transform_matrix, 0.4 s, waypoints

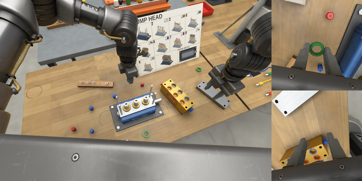R 398 -310 141, 0 0 -100, -92 -39 0, 44. L 492 53 85, 1 0 -100, -92 -39 -1, 31. Base. Head 3 60. Camera 117 3 621, 50 2 -87, 5 -100 0
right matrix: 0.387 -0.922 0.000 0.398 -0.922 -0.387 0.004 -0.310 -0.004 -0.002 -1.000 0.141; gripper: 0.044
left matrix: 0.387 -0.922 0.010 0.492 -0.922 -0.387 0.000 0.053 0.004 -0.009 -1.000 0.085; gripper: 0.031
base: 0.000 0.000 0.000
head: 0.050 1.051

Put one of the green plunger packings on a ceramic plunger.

right matrix: 0.387 -0.922 0.001 0.398 -0.922 -0.387 0.004 -0.311 -0.003 -0.003 -1.000 0.141
left matrix: 0.386 -0.922 0.004 0.367 -0.922 -0.386 0.003 0.017 -0.001 -0.005 -1.000 0.154; gripper: 0.000
base: 0.000 0.000 0.001
